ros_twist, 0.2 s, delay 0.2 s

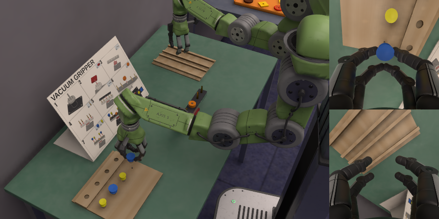R 527 -409 129, 0 0 -100, -61 79 0, 43, tips 18 -30 146, 18 29 146, -18 30 146, -18 -29 146. L 549 180 74, 0 0 -100, 100 -4 0, 22, tips 18 20 146, 18 -17 146, -18 -5 145, -18 4 145. Base. Camera 227 949 1130, 18 -68 -71, -97 -26 0

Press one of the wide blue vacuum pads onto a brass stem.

right_twist: {linear: {x: 0.000, y: 0.000, z: 0.000}, angular: {x: 0.00, y: 0.00, z: 0.00}}
right_gripper: {position: 0.043}
right_thumb: {thumb_x: 0.000, thumb_y: 0.000, thumb_z: 0.000}
right_index: {index_x: 0.000, index_y: 0.000, index_z: 0.000}
right_middle: {middle_x: 0.000, middle_y: 0.000, middle_z: 0.000}
right_ring: {ring_x: 0.000, ring_y: 0.000, ring_z: 0.000}
left_twist: {linear: {x: -0.077, y: -0.108, z: 0.075}, angular: {x: 0.00, y: 0.00, z: -0.10}}
left_gripper: {position: 0.007}
left_thumb: {thumb_x: 0.000, thumb_y: 0.000, thumb_z: 0.000}
left_index: {index_x: 0.000, index_y: 0.000, index_z: 0.000}
left_middle: {middle_x: 0.000, middle_y: 0.000, middle_z: 0.000}
left_ring: {ring_x: 0.000, ring_y: 0.000, ring_z: 0.000}
cmd_vel: {linear: {x: 0.000, y: 0.000}, angular: {z: 0.00}}
